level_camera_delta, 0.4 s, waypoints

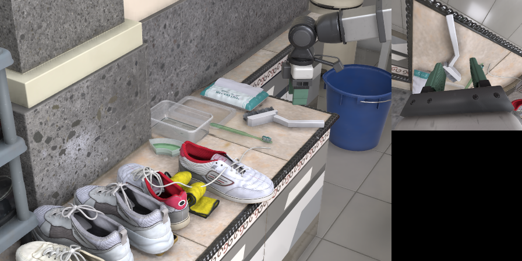R 281 840 1583, 0 100 0, 3 0 -100, 52. Camera 1394, 0 52 86, 100 0 0

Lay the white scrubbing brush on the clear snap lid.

R510520502500501500497
